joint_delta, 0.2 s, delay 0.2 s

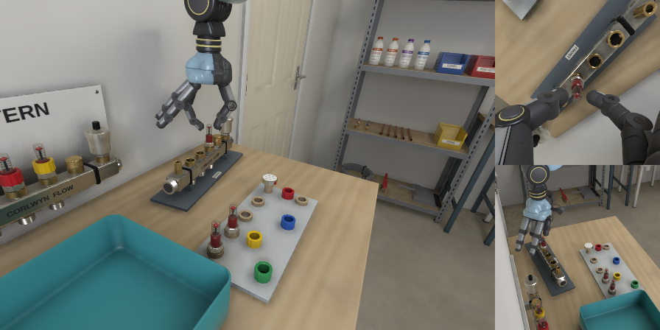R joints 27 55 32 76 -32 58 -42, 862 -116 151, 0 -1 -100, 59 81 -1, 24, tips 0 -25 176, 30 123 159, 0 23 178, -30 124 157. Torso joints 622. Camera 383 385 378, 50 -74 -45, -80 -59 7

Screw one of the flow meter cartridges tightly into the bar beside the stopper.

R546529588499418527121499t500500500i500502498m500501500r500500500
